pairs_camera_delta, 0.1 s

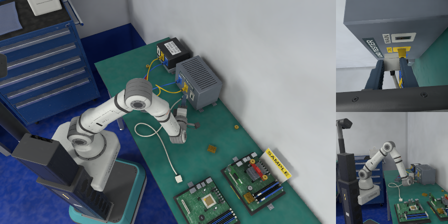R 88 -68 1296, 17 -83 53, 1 54 84, 27. Base. Camera 1142, 2 -55 -84

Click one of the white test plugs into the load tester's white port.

position x=+8 y=+6 z=+21 rotation rx=+0.1 ry=-0.8 rz=-0.2 grip=-27 | base forward=+0 left=+0 turn_left=+0.0
